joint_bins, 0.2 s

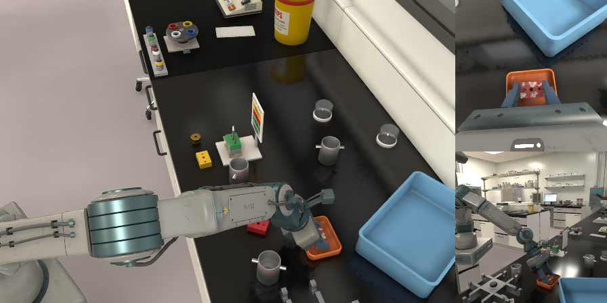R joints 62 56 47 92 -84 26 -122, 654 -348 22, 52 -24 -82, -46 -89 -3, 45. Torso joints 499. Camera 95 -659 937, 46 52 -72, 74 -67 -1

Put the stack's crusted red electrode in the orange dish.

128 128 127 128 127 128 129 139 128
